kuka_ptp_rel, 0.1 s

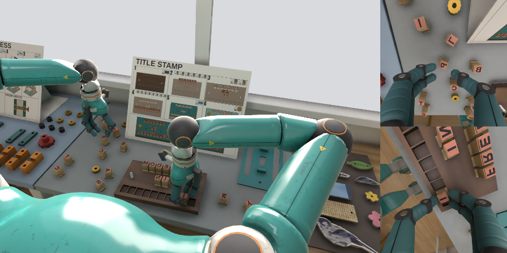R joints 116 57 -73 135 -85 88 -56, 348 -81 852, 3 -1 -100, 94 -34 3, 20, tips 0 -19 145, 12 18 146, -12 18 147. L joints 127 80 -98 103 -76 78 -47, 522 273 863, 0 1 -100, -7 -100 -1, 28, tips 0 23 145, 12 -22 147, -12 -22 147. Torso joints 358. Base. Camera -77 -196 1451, 76 19 -63, 25 -97 1

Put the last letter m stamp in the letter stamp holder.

R: PTP_REL {A1 0.98, A2 0.84, A3 1.36, A4 -0.32, A5 2.31, A6 0.44, A7 1.20}
R: GRIP(25.1)
R: SET_thumb({thumb_x 0.0, thumb_y -4.1, thumb_z 0.1})
R: SET_index({index_x 0.0, index_y 3.8, index_z 0.0})
R: SET_middle({middle_x 0.0, middle_y 4.2, middle_z 0.0})
L: PTP_REL {A1 0.01, A2 0.03, A3 0.00, A4 0.05, A5 -0.01, A6 0.00, A7 0.03}
L: GRIP(28.0)
